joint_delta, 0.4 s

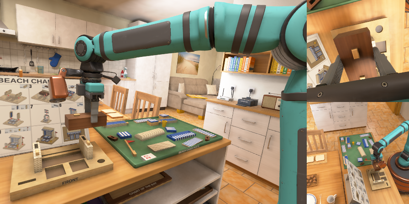R joints -52 4 95 -1 81 -63, 460 502 962, 1 0 -100, -91 -42 0, 57. Base. Camera -127 427 1136, 95 -24 -18, -22 -97 9

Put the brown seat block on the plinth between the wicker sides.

R447535486505480556490 B500500500
